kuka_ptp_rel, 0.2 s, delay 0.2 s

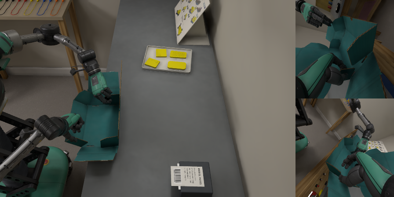R joints 84 60 -63 112 106 -69 -52, 479 -131 107, 25 3 -97, -10 99 1, 27, tips 15 26 125, 23 68 125, 6 68 126, -10 40 66, -21 39 60. L joints 72 53 -62 107 80 -51 -52, 569 112 43, 53 1 -85, -3 100 -1, 0, tips 11 -39 123, 19 -52 125, 8 -51 123, -10 -43 56, -22 -42 51. Torso joints 199. Base. Camera 786 -731 973, -3 68 -73, 100 3 -1

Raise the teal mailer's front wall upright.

R: PTP_REL {A1 -1.10, A2 -0.13, A3 -0.48, A4 0.07, A5 -1.44, A6 1.45, A7 0.00}
R: GRIP(10.9)
R: SET_thumb({thumb_x 0.1, thumb_y 2.8, thumb_z 0.1})
R: SET_index({index_x 0.0, index_y -3.6, index_z 0.0})
R: SET_middle({middle_x 0.0, middle_y -3.7, middle_z -0.6})
